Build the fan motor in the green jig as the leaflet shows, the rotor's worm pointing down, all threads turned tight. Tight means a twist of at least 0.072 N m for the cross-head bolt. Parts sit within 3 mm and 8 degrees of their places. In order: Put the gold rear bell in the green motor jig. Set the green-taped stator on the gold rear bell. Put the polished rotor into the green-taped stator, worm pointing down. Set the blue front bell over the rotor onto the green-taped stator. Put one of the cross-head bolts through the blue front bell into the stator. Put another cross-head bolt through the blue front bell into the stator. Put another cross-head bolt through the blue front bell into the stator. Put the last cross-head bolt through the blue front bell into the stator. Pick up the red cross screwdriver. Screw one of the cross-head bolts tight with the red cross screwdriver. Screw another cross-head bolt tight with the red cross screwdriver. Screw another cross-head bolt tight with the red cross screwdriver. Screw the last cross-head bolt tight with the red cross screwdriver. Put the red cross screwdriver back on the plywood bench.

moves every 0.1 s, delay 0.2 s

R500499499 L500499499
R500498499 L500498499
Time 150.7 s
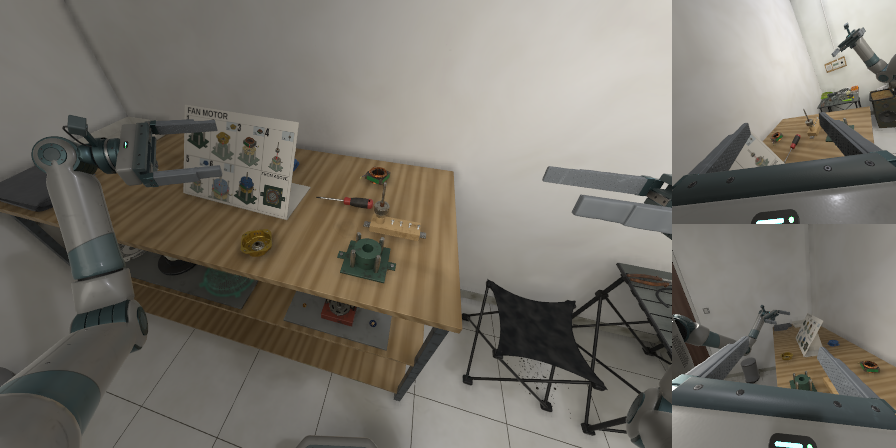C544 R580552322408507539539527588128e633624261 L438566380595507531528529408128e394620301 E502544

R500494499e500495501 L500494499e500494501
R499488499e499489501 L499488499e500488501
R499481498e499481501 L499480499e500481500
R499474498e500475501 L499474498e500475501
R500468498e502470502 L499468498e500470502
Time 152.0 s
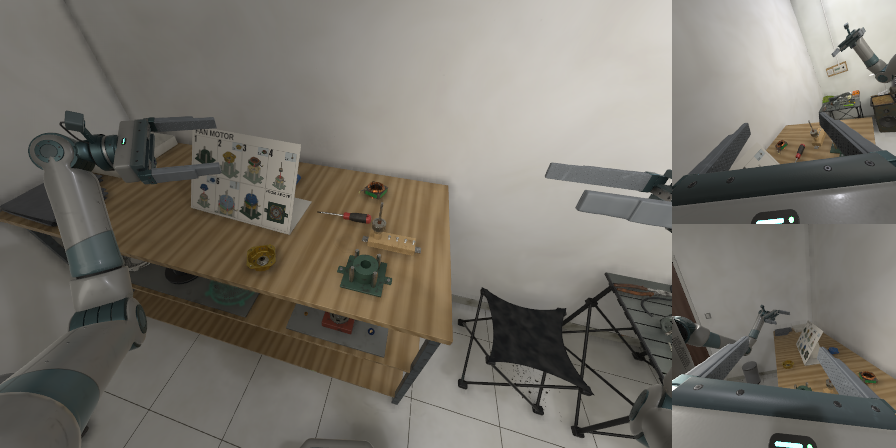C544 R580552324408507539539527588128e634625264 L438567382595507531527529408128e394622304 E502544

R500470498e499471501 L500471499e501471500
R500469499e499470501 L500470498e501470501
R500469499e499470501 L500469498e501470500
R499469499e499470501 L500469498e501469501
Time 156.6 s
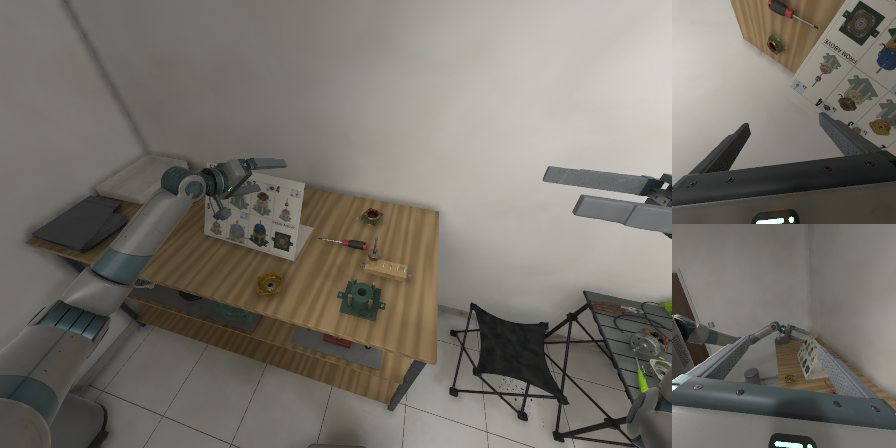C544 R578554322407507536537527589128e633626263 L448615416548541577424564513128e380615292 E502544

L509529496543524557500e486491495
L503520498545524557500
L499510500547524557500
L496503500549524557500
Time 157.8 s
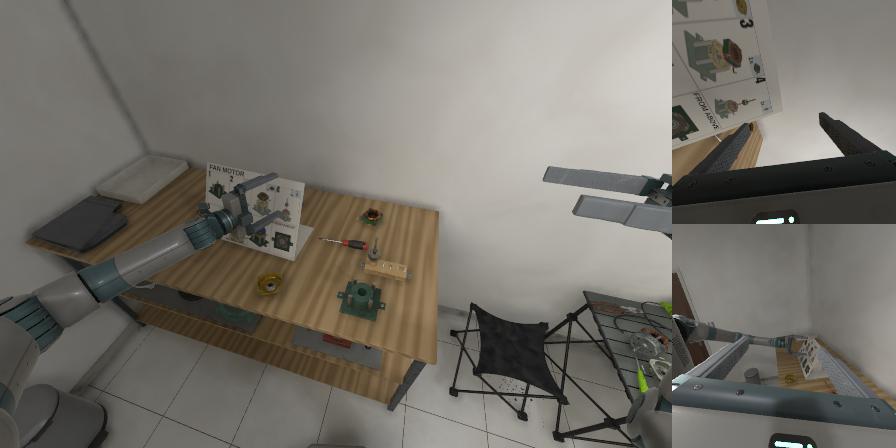C544 R578554322407507536537527589128e633626263 L452631411564513576517402502128e367604288 E502544

L495539461537531545500
L491543458534531542500
L487546457530532539500e493487501
L483547457527531536500e493488501
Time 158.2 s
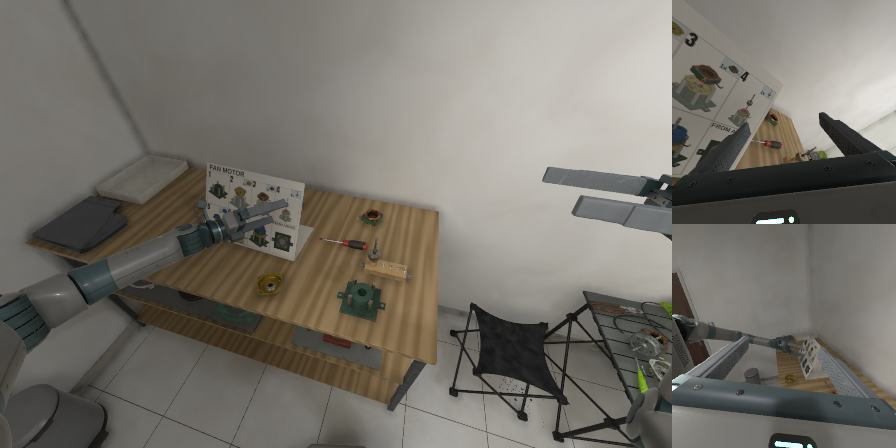C544 R578554322407507536537527589128e633626263 L451642400577521560554429455128e364601287 E502544

L479547457524530533500e494488502
L476546458521529530500
L474543460518528527500
L473540462515526524500
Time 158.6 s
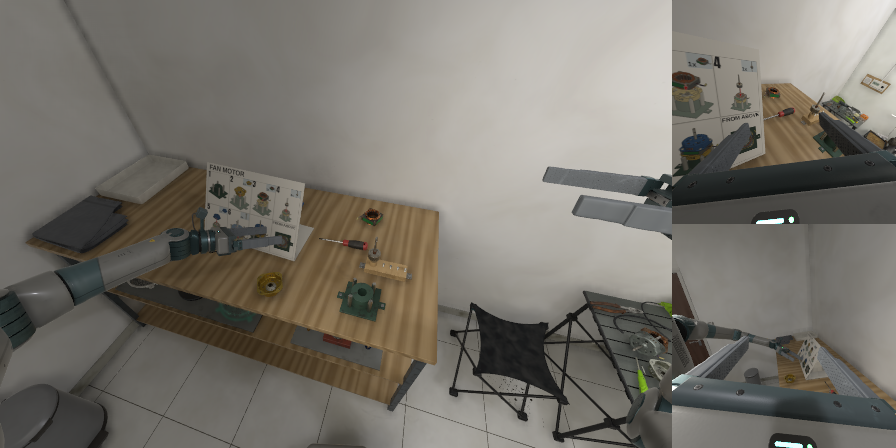C544 R578554322407507536537527589128e633626263 L446656388583537542554466423128e362597286 E502544

L473536465512524521500
L474531469510522518500
L476526473508519515500
L479520477506516512500
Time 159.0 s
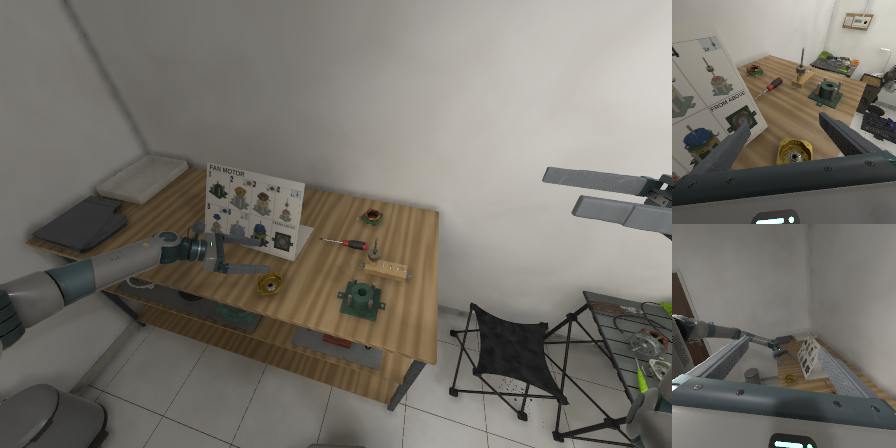C544 R578554322407507536537527589128e633626263 L438668377581552527537490408128e360595285 E502544

L483516481505512509500
L487511486503509507500
L491507490
hold
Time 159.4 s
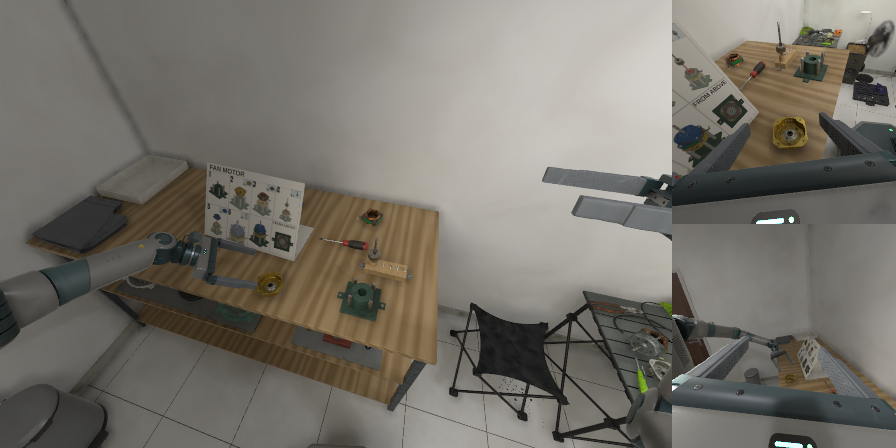C544 R578554322407507536537527589128e633626263 L433674371578560518524499403128e360594285 E502544

L498501497
hold
hold
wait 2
L501498498
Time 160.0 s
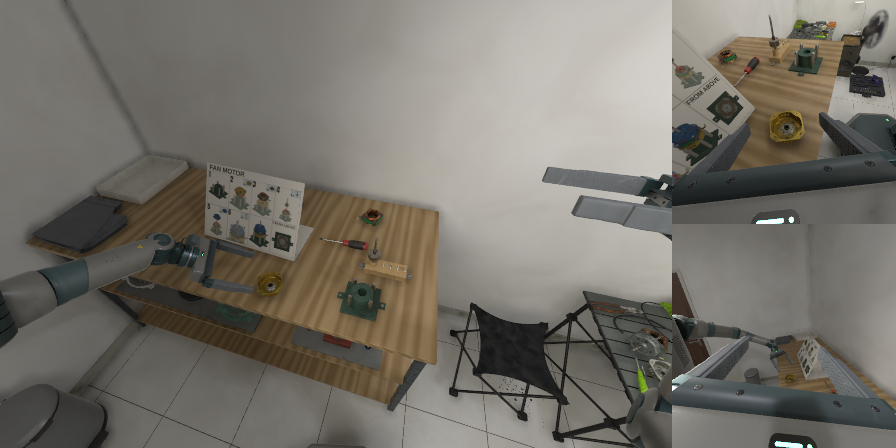C544 R578554322407507536537527589128e633626263 L432675370577561517522500402128e360594285 E502544

hold
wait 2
L505506500501500500487
L511516501
L521531502
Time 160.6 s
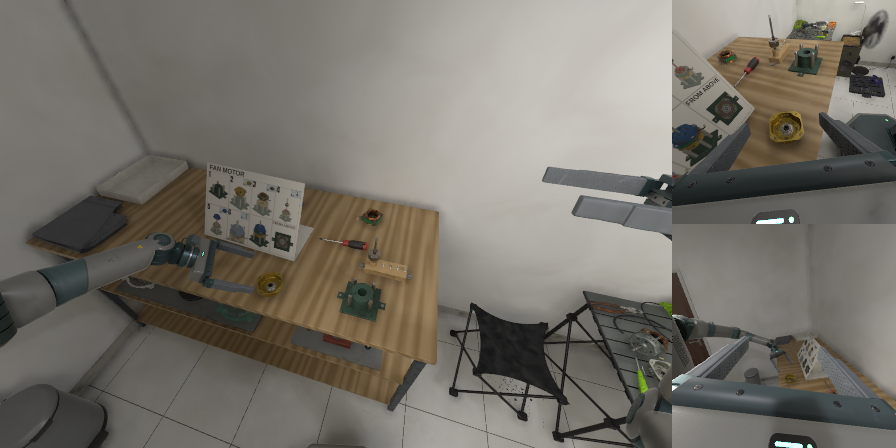C544 R578554322407507536537527589128e633626263 L432675369577561517522500402128e359594285 E502544

L528542504
L530546504500500501500
L529544504e532528517
L523535503
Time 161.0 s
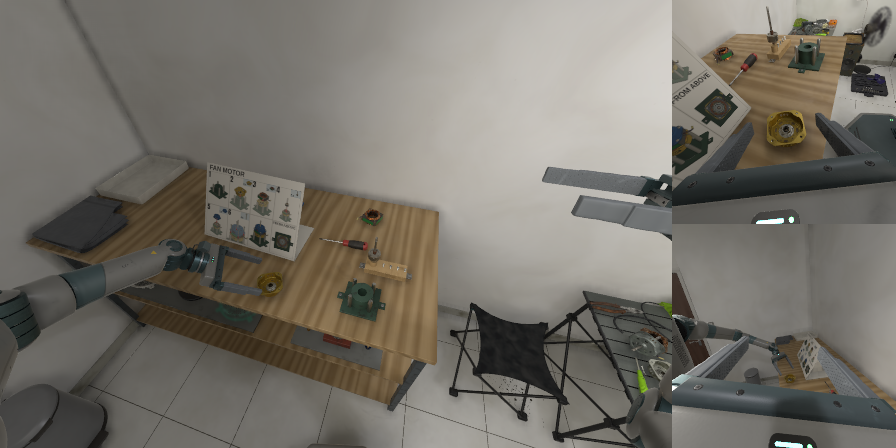C544 R578554323407507536537527589128e633626263 L438684371578561517521500402115e364599287 E502544

L517526502
L509516500
L504508499
hold
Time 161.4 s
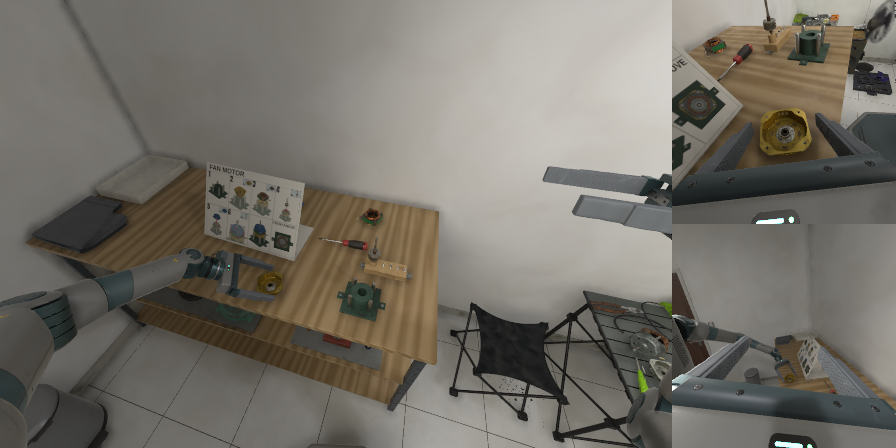C544 R578554322407507536537527589128e633626263 L444694372577561517521500402115e372606291 E502544

hold
hold
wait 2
L500499499500500500460
L500499499500500500460
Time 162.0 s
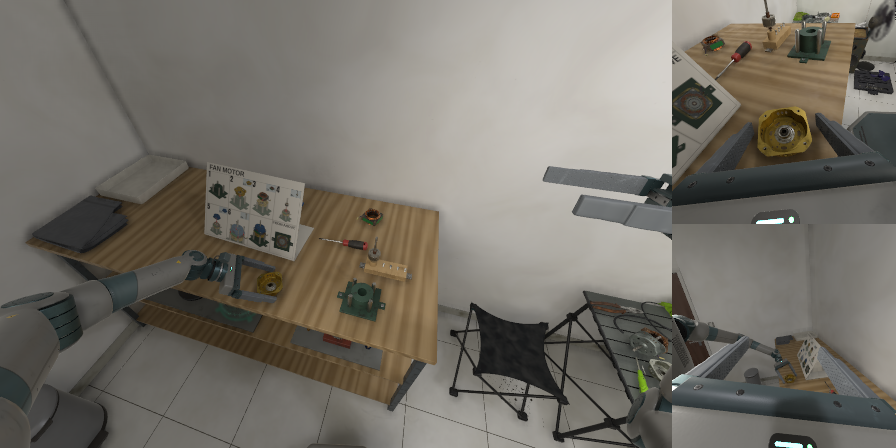C544 R578554322407507536537527589128e633626263 L445696372577562517521500402115e373608292 E502544

L500499499500500500460
L500499499500500500460
L500499499500500500490
L500499499500500500490
L500494499500500500490
L500486499
L505473497501498500500
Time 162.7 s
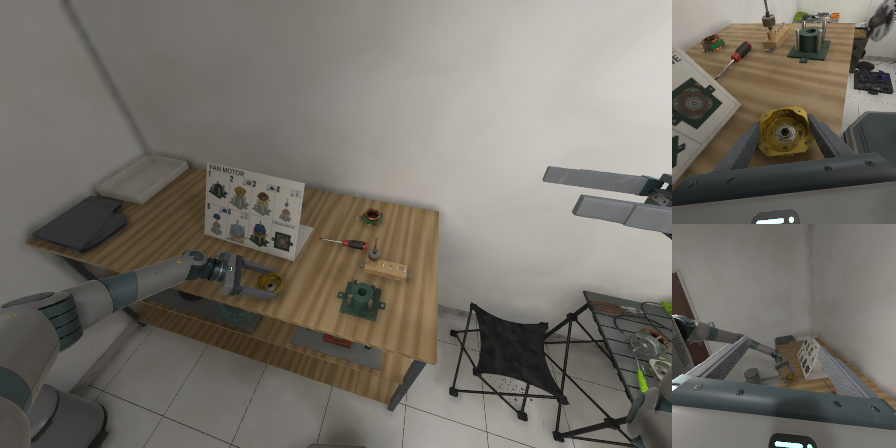C544 R578554322407507536537527589128e633626263 L445696372577562517521500402085e373608292 E502544

L514461494501494500500
L527457489500488500500
L540462485500482500500
L543472483500480499500
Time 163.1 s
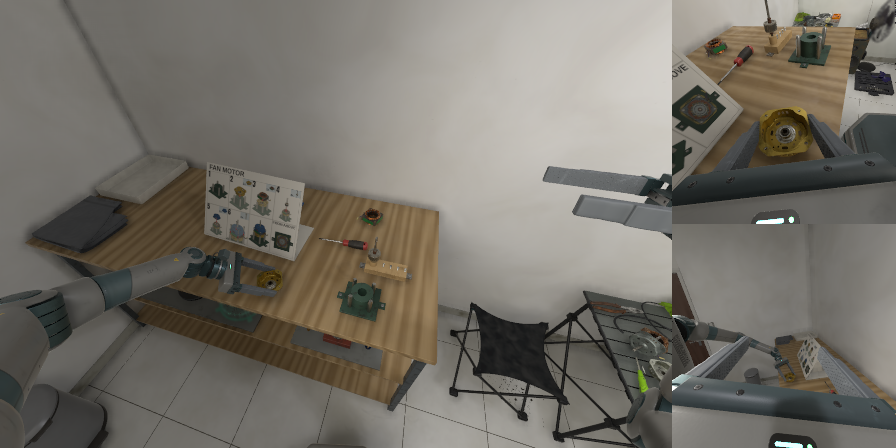C544 R578554322407507536537527589128e633626263 L447689371576562520524501403085e367601290 E502544

L538481485500483498500
L530488488500486498500
L525492491500490498500
L523493492500491499500
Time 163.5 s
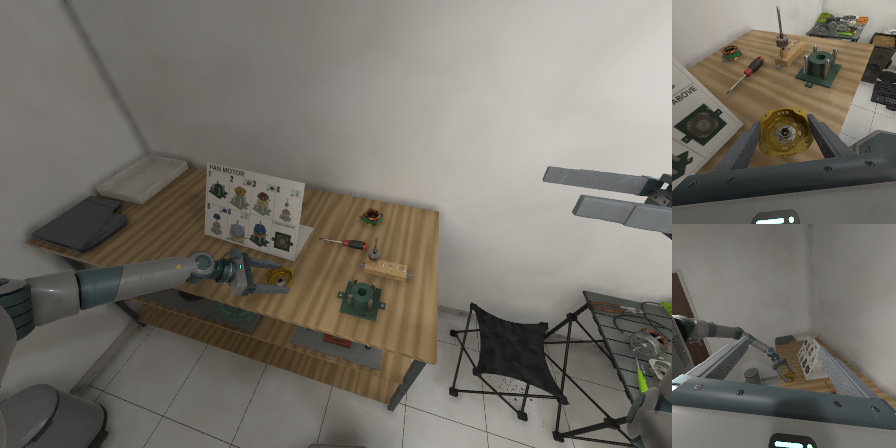C544 R578554322407507536537527589128e633626263 L458681368571563532541501409085e363594291 E502544

L520494492500492499500e526455546
L523493492500490499500e536454551
L527493491500486500500e544460550
L534493490500482501500e548472546
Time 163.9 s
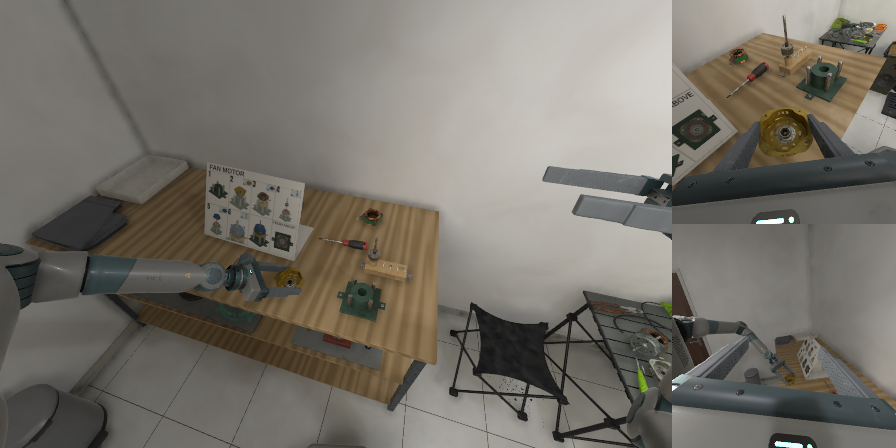C544 R578554323407507536537527589128e633626263 L466679366569561540550500414085e367582302 E502544

L540491491500478502500e549491538
L545490490500475502500e546511528
L549488491499474502500e543528519
L552486491499473501500e544540514
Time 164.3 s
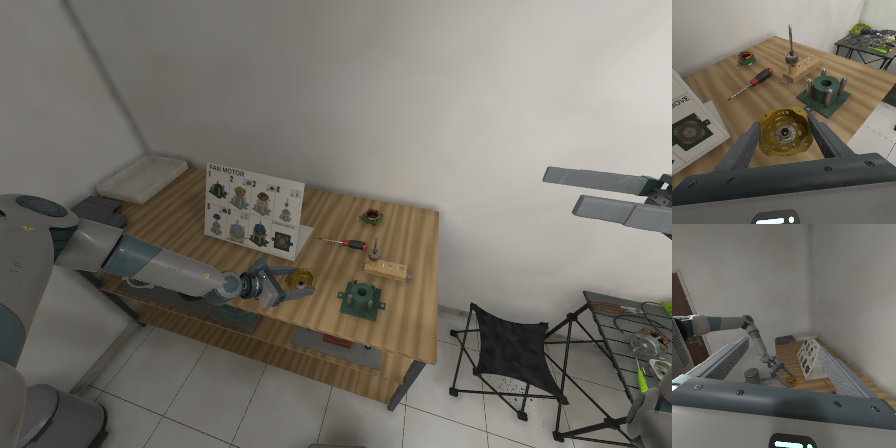C544 R578554322407507536537527589128e633626263 L476677364562560551563500423085e380573315 E502544

L554483492499473501500e553542515
L556480494499473501500
L559476496500474500500
L562476498500476500500
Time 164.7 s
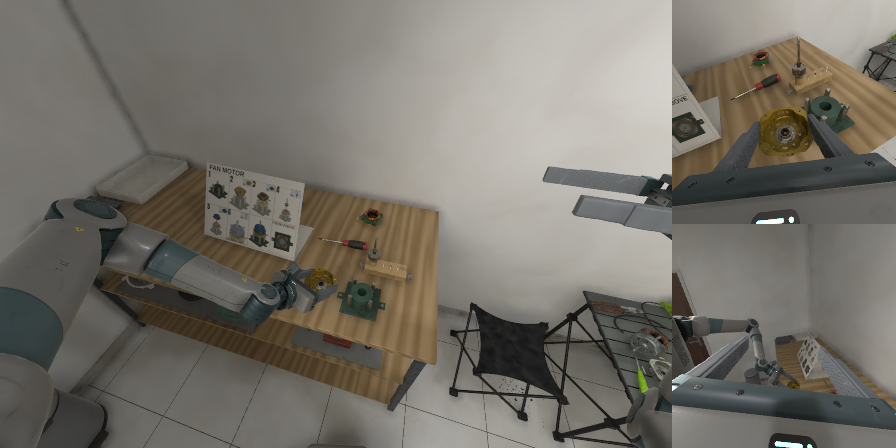C544 R578554322407507536537527589128e633626263 L494672362543561566584500446085e398584323 E502544

L561484499500480500500
L557496500500485500500
L541514501
L525527500
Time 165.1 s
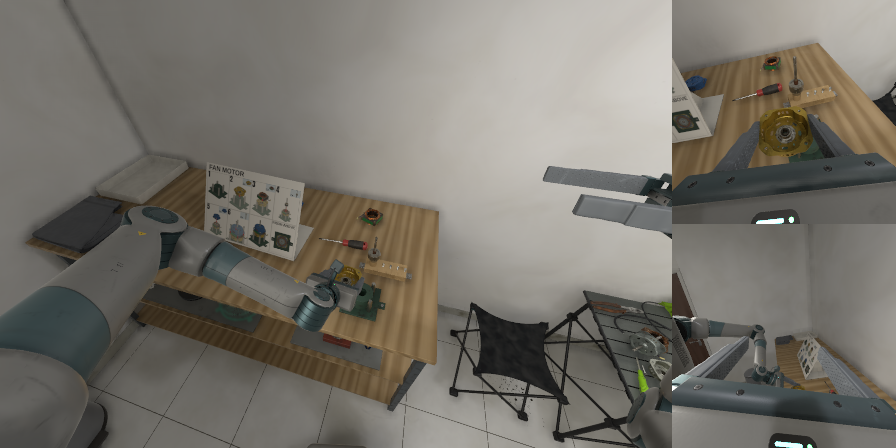C544 R578554322407507536537527589128e633626263 L512666362525562574595500468085e422592328 E502544

L510530500
L503526499
L500515499
L500508499500500500500
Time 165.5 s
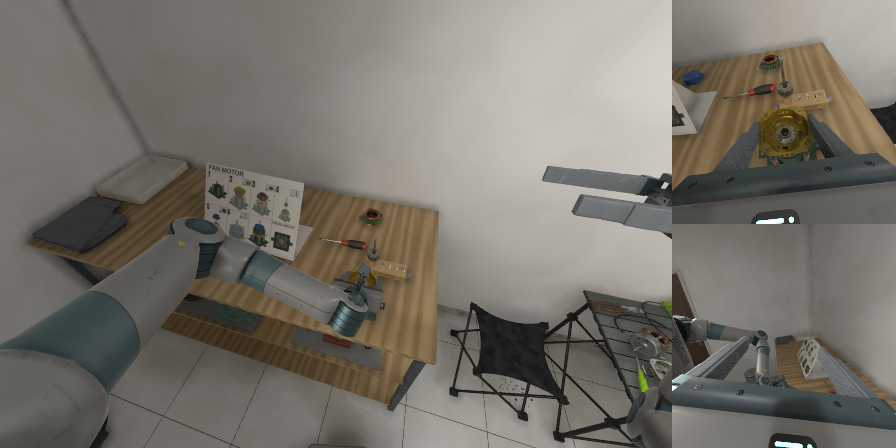C544 R578554322407507536537527589128e632625263 L520672363521562576596501473085e429597327 E502544

hold
hold
hold
hold
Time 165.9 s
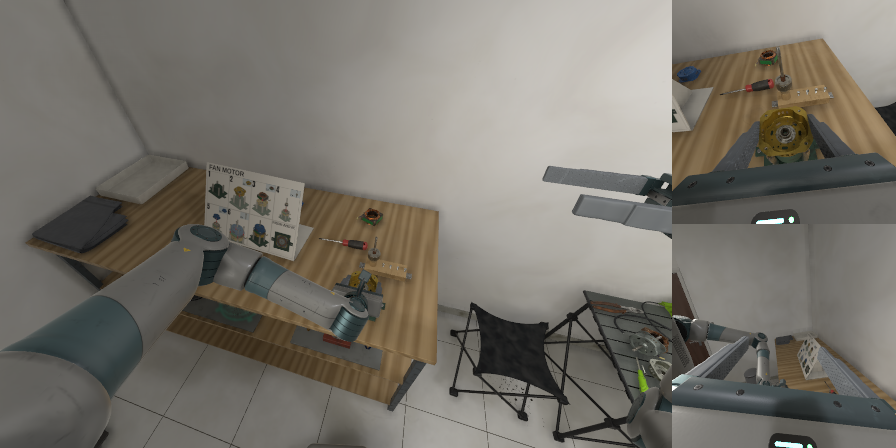C544 R578554322407507536537527589128e632626263 L521677363521562576596500473085e431600326 E502544

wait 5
L498498499
hold
hold
L498499499
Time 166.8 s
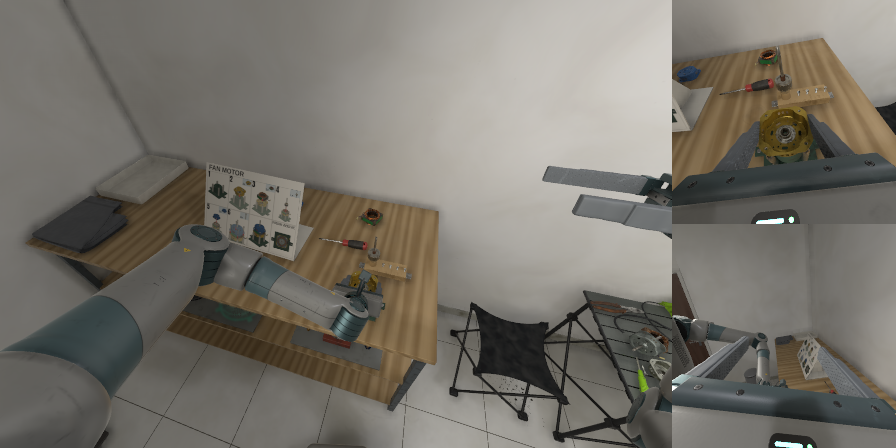C544 R578554322407507536537527589128e632626263 L521677363521562576596500473085e431600326 E502544

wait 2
L499500499
L499501499501499500500
L499503499
L499505499e505502499
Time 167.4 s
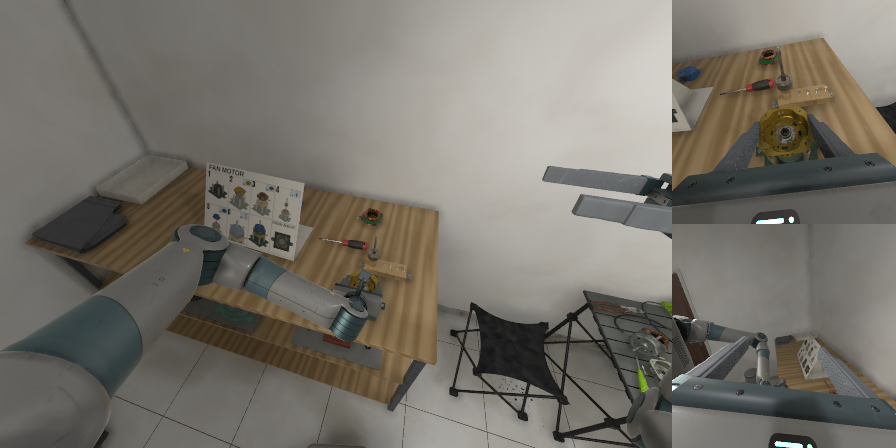C544 R578554322407507536537527589128e632626263 L521677363521562576596501473085e431600326 E502544

L499507499
L499507499
L499508499
L499507499
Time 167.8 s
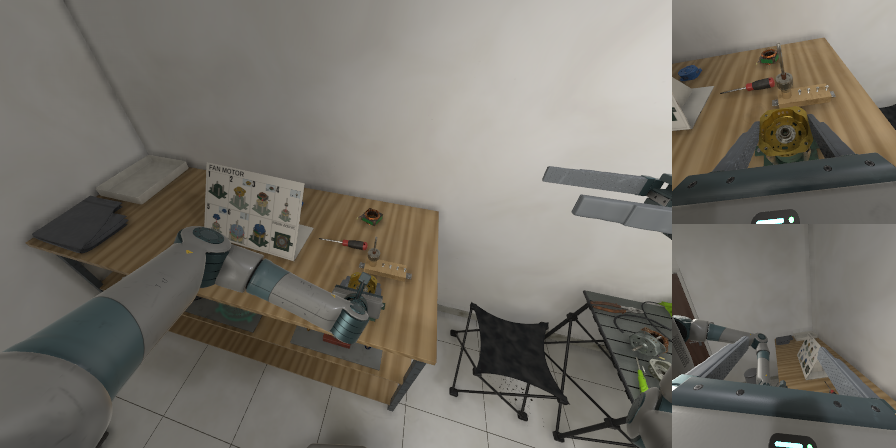C544 R578554322407507536537527589128e632626263 L521679363520561576597501474085e432601326 E502544

L499507499
L499505499500500499500
L499504499
hold
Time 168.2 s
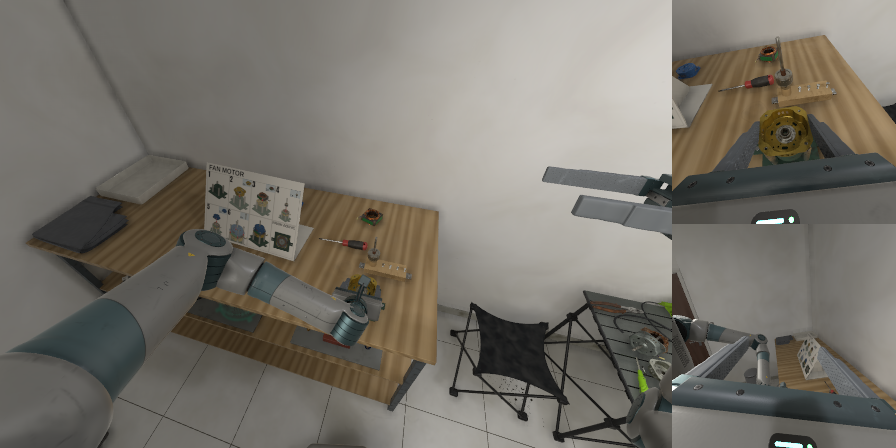C544 R578554322407507536537527589128e632626263 L521682363520561576597501474085e432602325 E502544

hold
hold
hold
L499499499
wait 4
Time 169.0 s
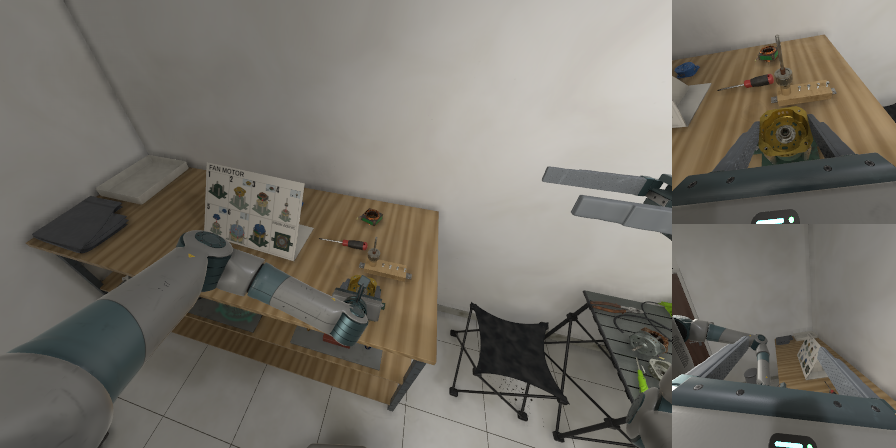C544 R578554322407507536537527589128e632626263 L521682363520561576597500474085e432603325 E502544

hold
L499499499500500500530
hold
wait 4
L499498499
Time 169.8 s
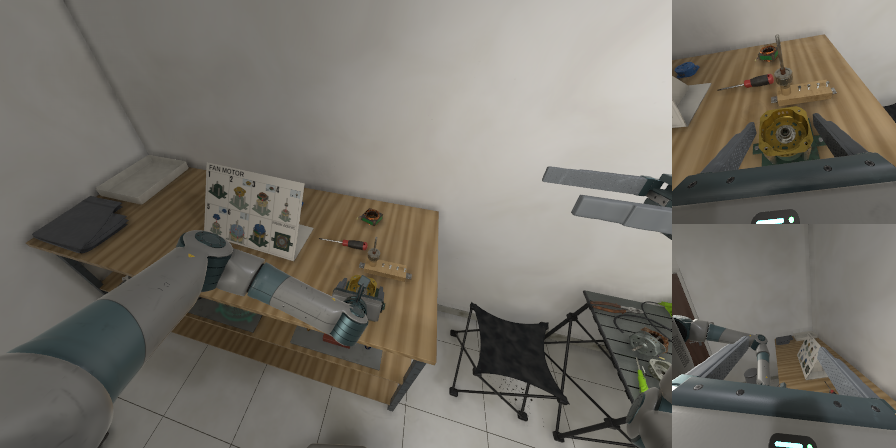C544 R578554322407507536537527589128e632626263 L521682363520561576597500474115e432603325 E502544

L498491495
L496482489
L493469481
L490459475500502500500
L484456473501508500500
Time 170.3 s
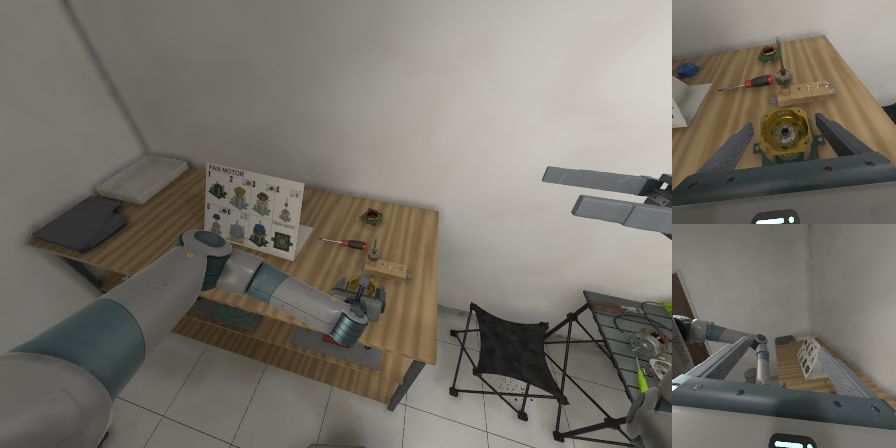C544 R578554322407507536537527589128e632626263 L520679361520561576597500474115e431601325 E502544

L479460474501515500500
L473471480501521499500
L470481485501525499500
L465485487501526499500
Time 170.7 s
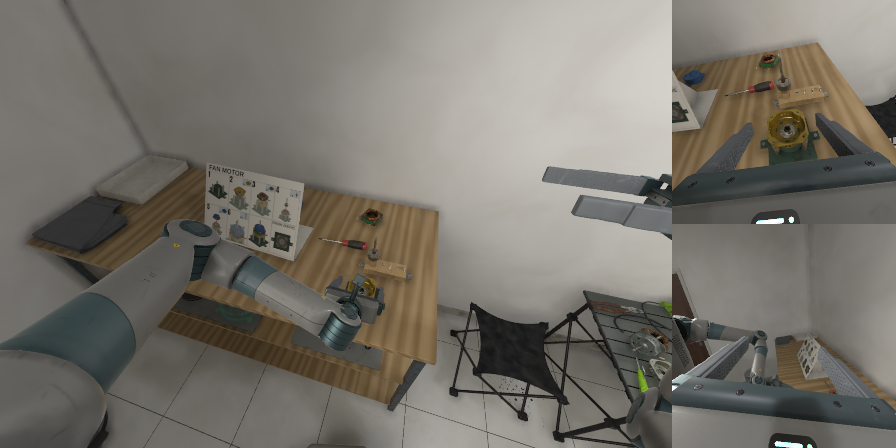C544 R578554322407507536537527589128e632626263 L517668355525561575595500468115e424596327 E502544

L462486487502527499500e428458490
L459483484502527499500e424459482
L459482482501527499500e421466472
L463483483501527499500
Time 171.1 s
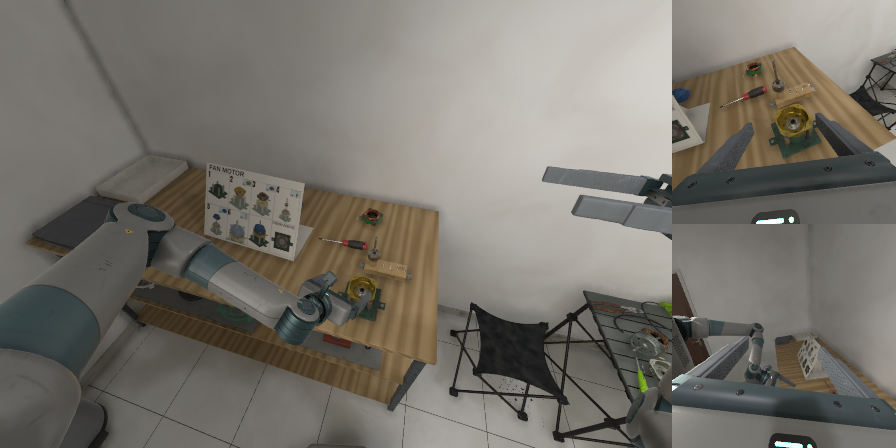C544 R578554322407507536537527589128e632626263 L506663350546559566582500442115e399582325 E502544

L469486484501526498500
L474488487501523498500
L478490489500519499500
L480491491500514499500
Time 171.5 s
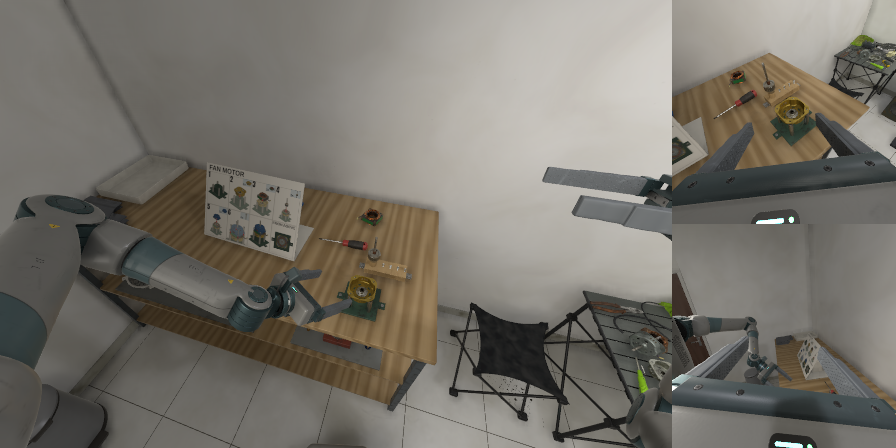C544 R578554322407507536537527589128e632626263 L496658345563558551563500422115e380573315 E502544

L483492492500510500500
L488494494
L493496496
hold
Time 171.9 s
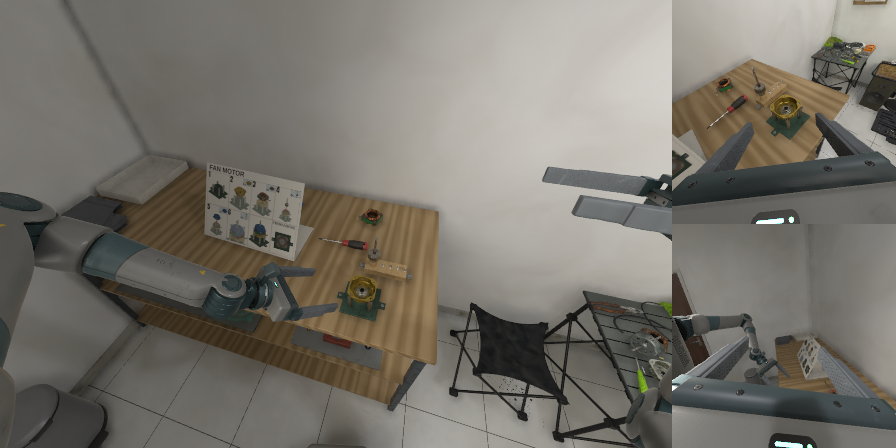C544 R578554323407507536537527589128e633626263 L491656343570557542551500414115e373569311 E502544

hold
hold
hold
B501499495
B503497487
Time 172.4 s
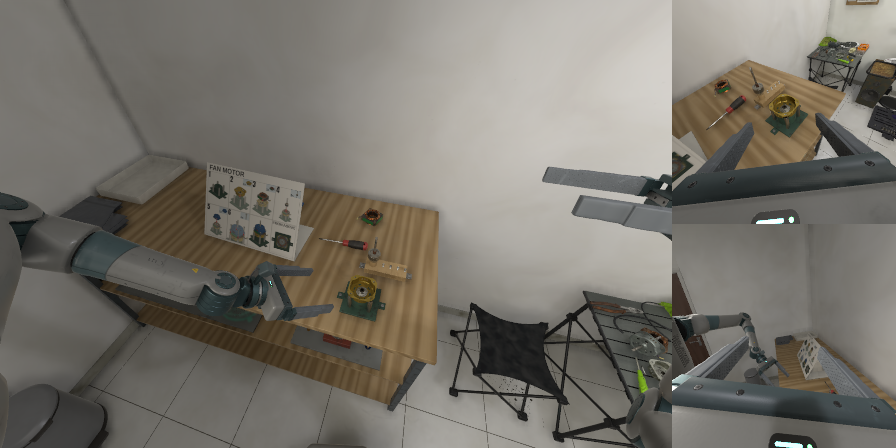C544 R578554323407507536537527589128e633626263 L489655342571558540549500413115e371567310 E502544

B506494476
B508491467
B510489457
B511487449
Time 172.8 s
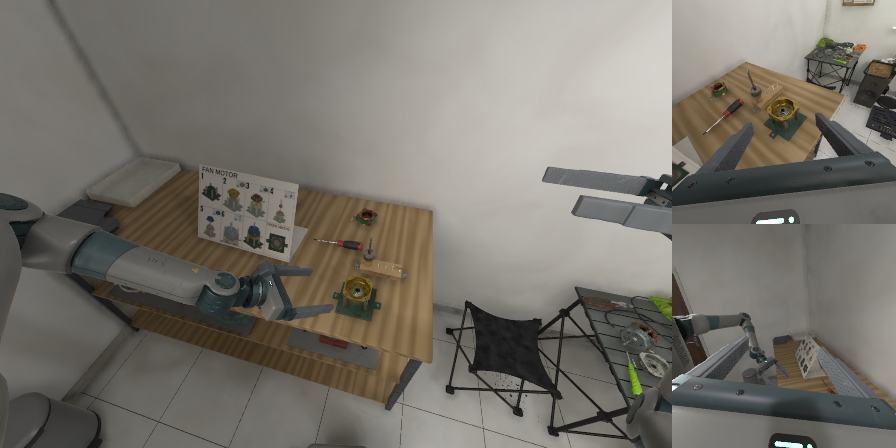C544 R581554322408507539539527588128e637626260 L493655344572557538547500412115e377568316 E502544

B513485440
B515483433
B516481427
B517480423
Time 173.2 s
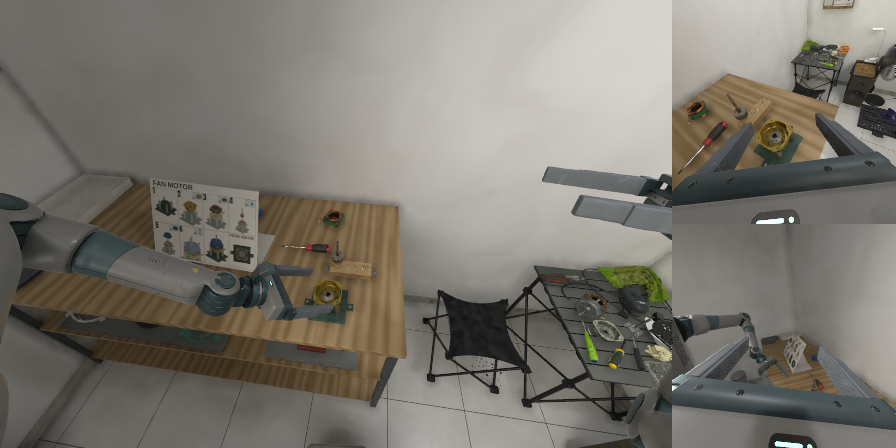C544 R582555320409507540541527587128e634627258 L494656344573557537545500411115e375568317 E502544

B518479419
B519478415
B519477414
B519477414
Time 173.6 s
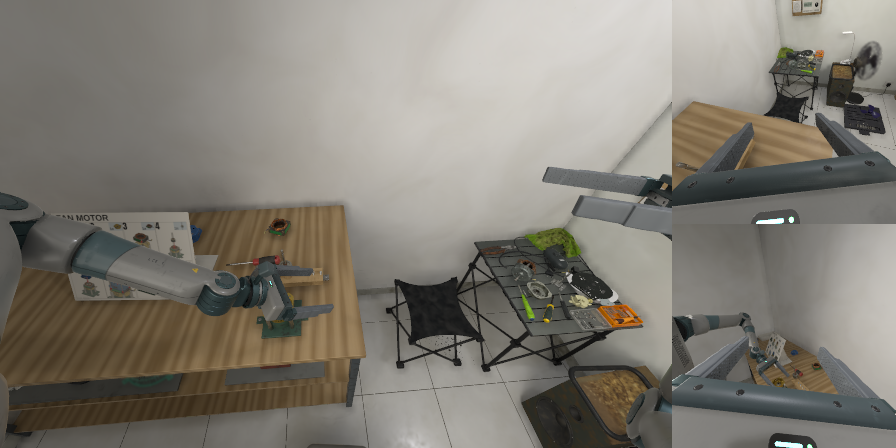C544 R582552328409507541541527587128e634624266 L494653353573557536544500410115e375566326 E502544

B518478415
B518478416
B517479419
B517480424
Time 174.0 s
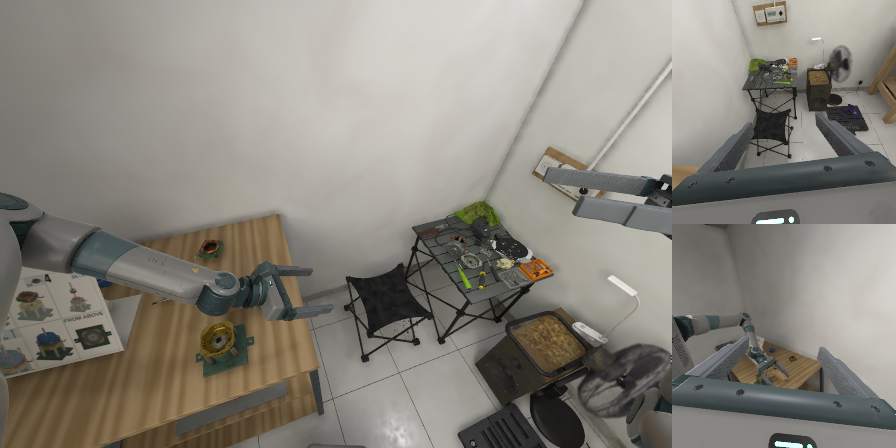C544 R588553323410507543544527586128e640625255 L500654349574558534542500409115e385567330 E502544

B515482430
B514484437
B512486444
B511488452
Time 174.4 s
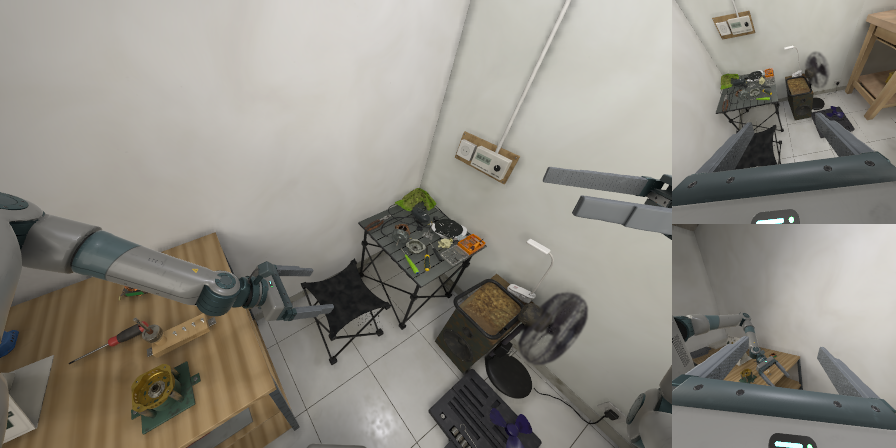C544 R582555324409507540541527587128e633627261 L493656347573558537545500411115e374569320 E502544

B509490461
B507493471
B504496481
B502498491
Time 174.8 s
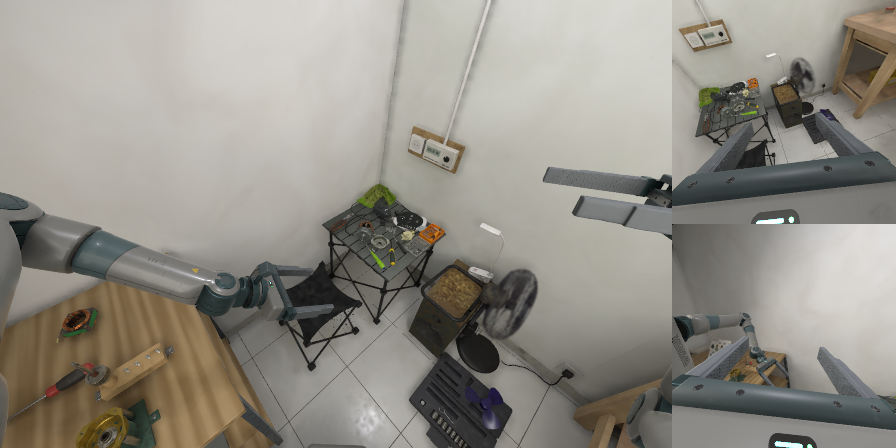C544 R578554325408507539540527588128e630625264 L490654348573558538546500411115e371567319 E502544

hold
hold
hold
hold
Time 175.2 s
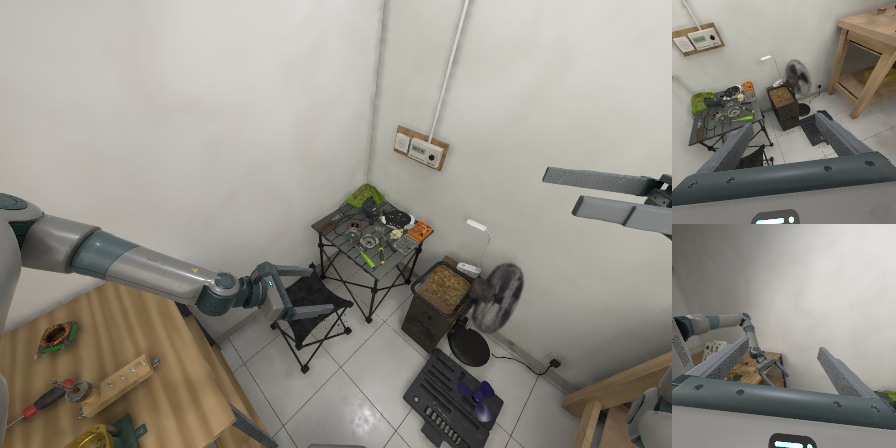C545 R578551321408507538538527588128e631623261 L489653342572558539547500412115e371565312 E502544

hold
E511500
E533501
E565502
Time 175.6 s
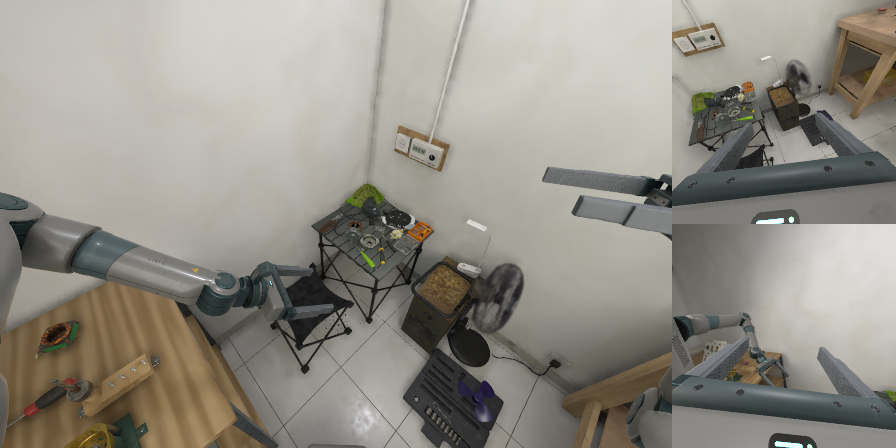C545 R578552322408507538538527588128e632623261 L489653343572558539547500412115e371565312 E502544

E598503
E628503
E649504
E662504
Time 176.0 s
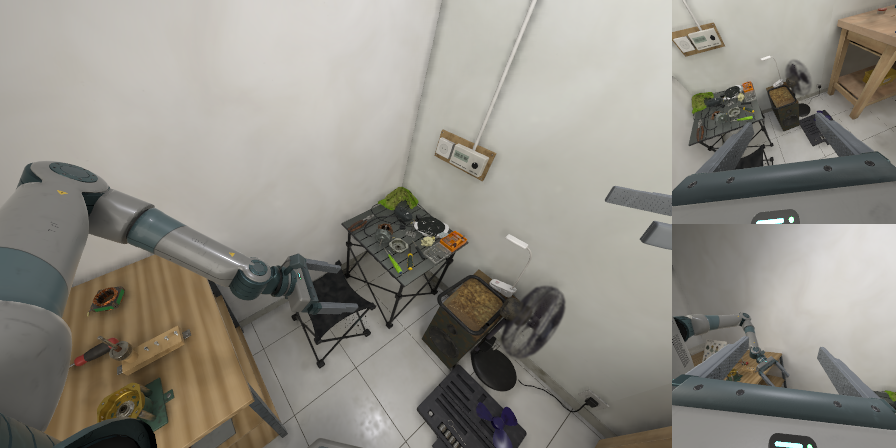C545 R593555311415507552552527581128e636627243 L508656346577558527533500406115e387569335 E517544

E663504
E655504
E637504
E610503
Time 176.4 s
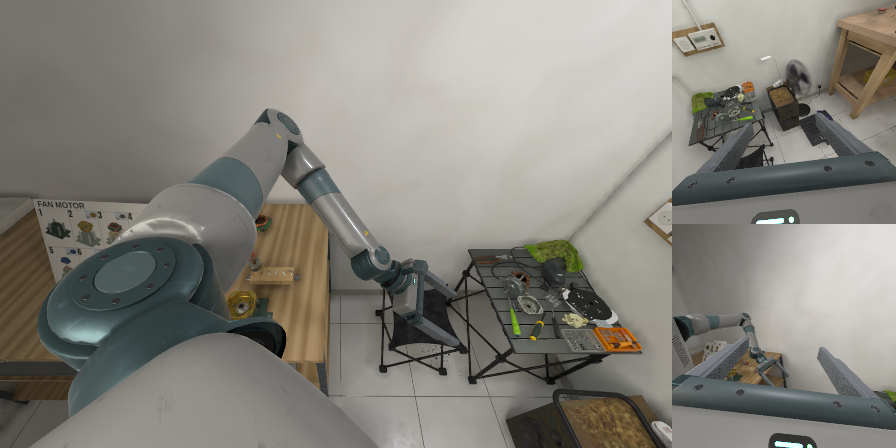C545 R622555246459507591589527538128e619627165 L572656322579558479474500403115e465568381 E555545

E576502
hold
hold
hold
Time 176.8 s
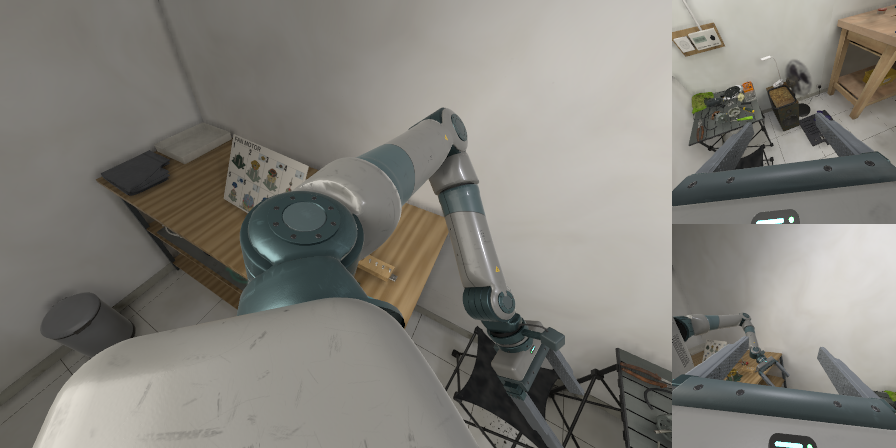C546 R612554177514507599595527484128e566625110 L611655268555558440426500433115e553567375 E579546

hold
hold
hold
hold
L497500509500499500490
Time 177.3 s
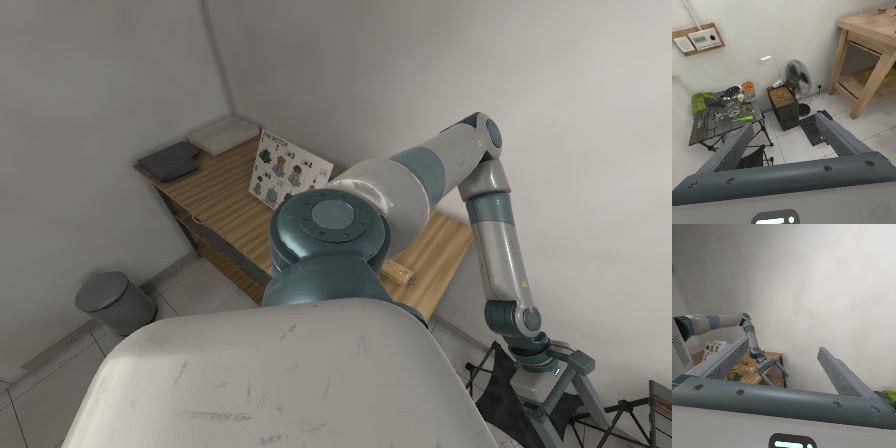C546 R604550167523507597593527476128e553622105 L611651258550558435420500439115e563564370 E583546

L496502520500498500500
L495506539500494500500
L496510555500488500500
L498514570499479499500
L501518579499471499500
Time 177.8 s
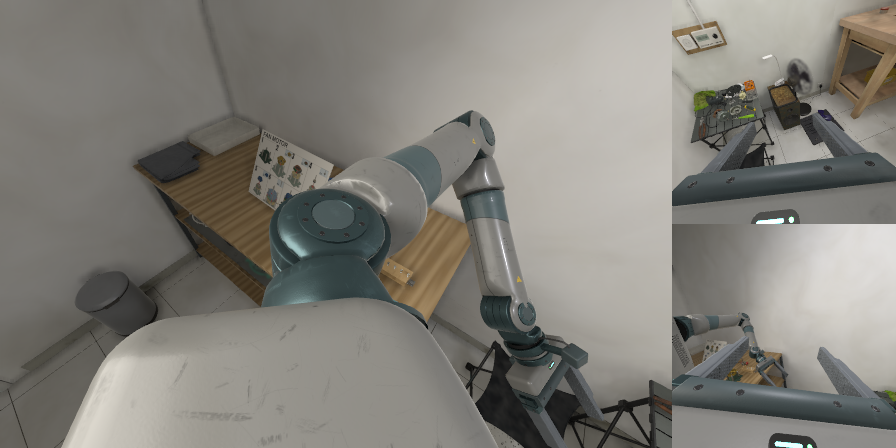C546 R604550167523507597593527476128e553622105 L611652265552558437422500437105e556565376 E583546

L503520583500465499500
L504520582500461499500
L503519579500459499500e468522510
L502518577500458499500e478521505
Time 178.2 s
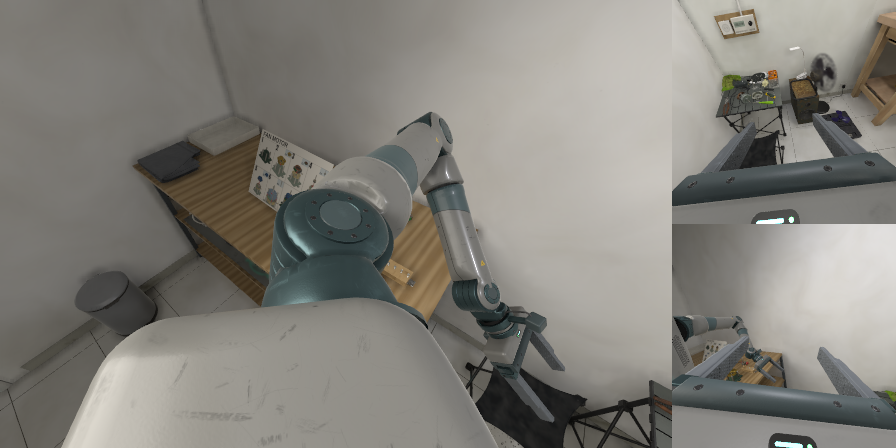C546 R604550167523507597593527476128e553622105 L611657284565557450439500420105e542570383 E583546

L499516577500458499500e484520501
L496515579500458499500e488519499
L492513583500458499500e488515500
L487512586501458499500e489513500
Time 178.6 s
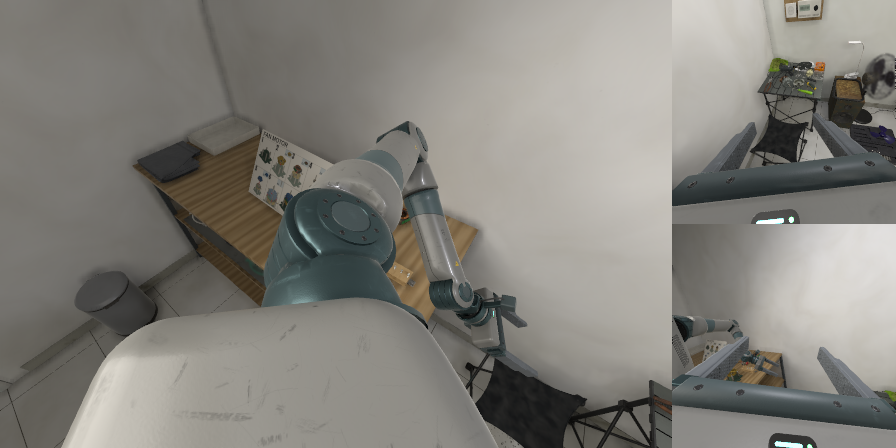C546 R605550167523507597593527476128e553622105 L612663311581557486483500401105e532577385 E583546

L483510591501458499500e487509502
L478509595501458499500e487505503
L475506597501458499500
L471504598501458499500
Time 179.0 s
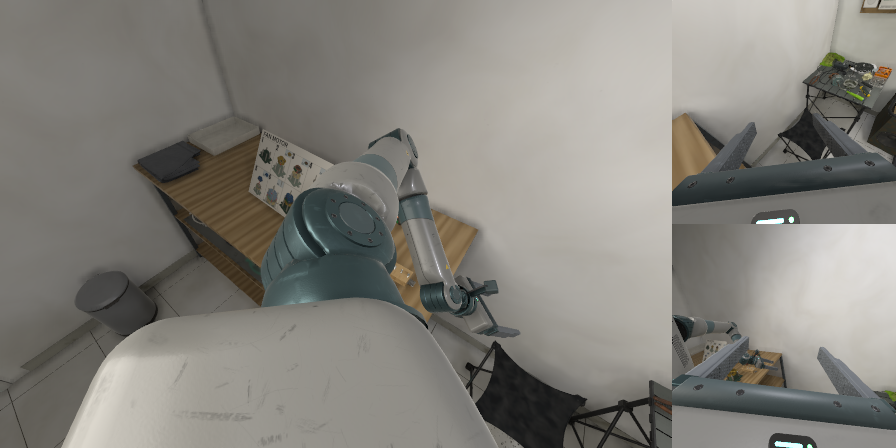C546 R605550167523507597593527476128e553622105 L609667337580556521526500403105e528580386 E583546

L469501597501459500500
L467500597500459500500
L466498594500459500500e491491505
L466496592501458500500
